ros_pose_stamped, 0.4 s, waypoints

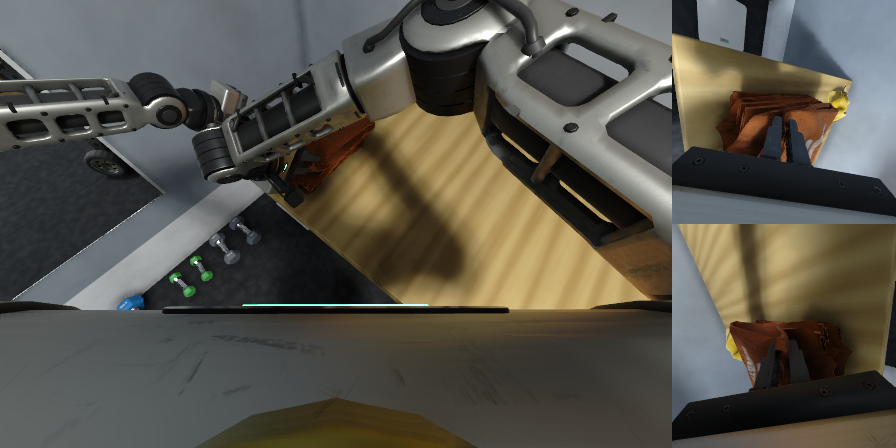R 436 52 934, 54 -48 -69, -52 46 -72, 14. L 544 174 934, 54 -48 -69, 52 -46 72, 8. Base. Head 0 64. Camera 102 0 1325, 44 0 -90, 0 -100 0
right_pose: {position: {x: 0.4358, y: 0.0524, z: 0.9335}, orientation: {x: -0.376, y: 0.840, z: -0.358, w: 0.160}}
right_gripper: {position: 0.0140}
left_pose: {position: {x: 0.5439, y: 0.1736, z: 0.9344}, orientation: {x: 0.839, y: 0.379, z: 0.160, w: 0.357}}
left_gripper: {position: 0.0081}
base: {forward: 0.0000, left: 0.0000, turn_left: 0.000}
head: {pan: -0.001, tilt: 1.118}

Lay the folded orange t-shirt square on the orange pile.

right_pose: {position: {x: 0.4389, y: 0.0497, z: 0.9410}, orientation: {x: -0.376, y: 0.841, z: -0.355, w: 0.159}}
right_gripper: {position: 0.0299}
left_pose: {position: {x: 0.5471, y: 0.1711, z: 0.9410}, orientation: {x: 0.840, y: 0.379, z: 0.159, w: 0.354}}
left_gripper: {position: 0.0481}
